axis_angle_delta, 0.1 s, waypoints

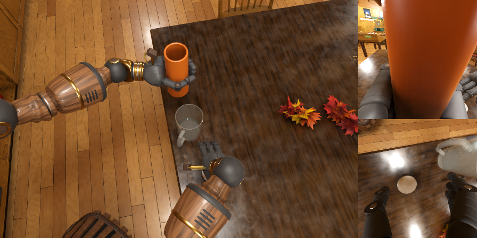R 597 -278 865, 17 28 -94, 76 57 31, 126, tips 0 -72 146, 23 71 147, 0 71 147, -23 71 147. L 768 -99 1046, 53 -85 -2, -85 -53 0, 5, tips 0 18 141, 23 -5 142, 0 -5 142, -23 -5 141. Camera 389 -329 1701, 32 25 -91, 56 -83 -2

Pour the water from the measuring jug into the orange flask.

right position: -0.6 4.4 2.0; rotation: 0.59 -0.07 -0.80 34.8; gripper: 12.6; thumb: 0.0 -0.1 0.0; index: 0.0 0.1 0.0; middle: 0.0 0.1 0.0; ring: 0.0 0.1 0.0
left position: 0.0 0.1 0.0; rotation: 0.40 0.25 0.88 0.6; gripper: 0.0; thumb: 0.0 -1.4 -0.4; index: 0.0 0.5 -0.1; middle: 0.0 0.7 -0.3; ring: 0.0 0.7 -0.2
